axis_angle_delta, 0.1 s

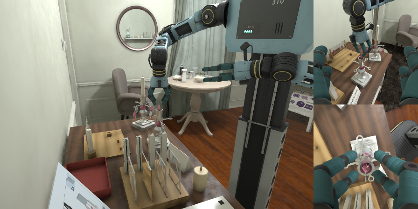R 298 -362 1021, -13 -13 -98, -73 68 1, 24, tips 19 -20 131, 19 20 131, -19 20 131, -19 -20 131. L 266 -98 1188, 7 -98 -17, -100 -8 0, 112, tips 19 66 131, 19 -66 131, -19 -66 131, -19 66 131. Base. Camera 926 262 1306, -66 -68 -32, -71 70 0

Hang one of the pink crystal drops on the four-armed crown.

right position: -0.2 -0.2 -1.8; rotation: -0.58 -0.80 0.12 0.2; gripper: 2.4; thumb: 0.0 0.0 0.0; index: 0.0 0.0 0.1; middle: 0.0 0.0 0.0; ring: 0.0 0.0 0.0
left position: 0.0 0.0 0.0; thumb: 0.0 0.0 0.0; index: 0.0 0.0 0.0; middle: 0.0 0.1 0.0; ring: 0.0 0.0 0.0
